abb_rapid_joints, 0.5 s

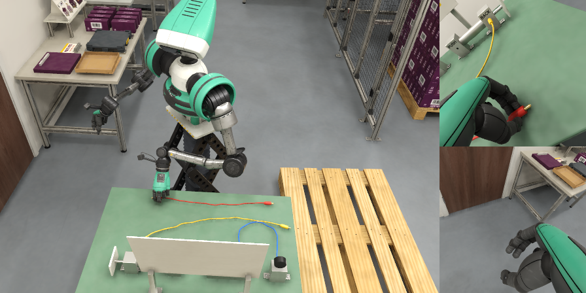R joints 6 41 -25 125 6 -115 130, 381 -294 137, 31 9 -95, -7 -99 -12, 27, tips 15 26 125, 24 68 126, 6 68 125, -10 40 66, -21 39 60. L joints -7 33 -44 122 -17 -98 102, 290 174 14, 1 -6 -100, -60 -80 4, 9, tips 15 -36 123, 23 -61 124, 6 -60 124, -10 -40 63, -21 -40 57. Torso joints 408. Base. Camera 769 1290 1380, -45 -61 -66, -82 57 3
T_ROB_R: MoveAbsJ [5.8,41.3,-24.6,125.4,5.8,-114.6,129.5], vmax, fine, tool0;
T_ROB_R: g_MoveTo 27.3;
T_ROB_R: Set_thumb [14.7,25.6,124.9];
T_ROB_R: Set_index [23.5,68.1,125.7];
T_ROB_R: Set_middle [6.4,67.8,125.2];
T_ROB_R: Set_ring [-10.1,40.0,65.9];
T_ROB_R: Set_little [-21.2,38.8,59.9];
T_ROB_L: MoveAbsJ [-6.8,32.8,-43.7,121.7,-16.6,-98.2,101.8], vmax, fine, tool0;
T_ROB_L: g_MoveTo 9.3;
T_ROB_L: Set_thumb [15.5,-36.1,122.6];
T_ROB_L: Set_index [23.4,-61.1,124.4];
T_ROB_L: Set_middle [5.6,-59.6,124.0];
T_ROB_L: Set_ring [-10.1,-40.2,62.9];
T_ROB_L: Set_little [-21.4,-39.6,56.8];
Set_torso [408.0];
Set_base [0.0,0.0,0.0];

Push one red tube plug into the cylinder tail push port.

T_ROB_R: MoveAbsJ [5.8,41.4,-24.6,125.4,5.8,-114.6,129.6], vmax, fine, tool0;
T_ROB_R: g_MoveTo 27.1;
T_ROB_R: Set_thumb [14.6,25.7,124.9];
T_ROB_R: Set_middle [6.3,67.7,125.1];
T_ROB_R: Set_ring [-10.1,40.1,65.9];
T_ROB_R: Set_little [-20.9,38.7,60.0];
T_ROB_L: MoveAbsJ [-6.8,33.0,-42.7,125.1,-15.4,-101.2,100.0], vmax, fine, tool0;
T_ROB_L: g_MoveTo 0.0;
T_ROB_L: Set_thumb [17.3,-53.2,116.3];
T_ROB_L: Set_index [22.0,-51.5,121.5];
T_ROB_L: Set_middle [5.2,-50.7,120.3];
T_ROB_L: Set_ring [-10.0,-41.3,57.7];
T_ROB_L: Set_little [-20.9,-40.5,52.9];
Set_base [-0.1,-0.1,0.0];
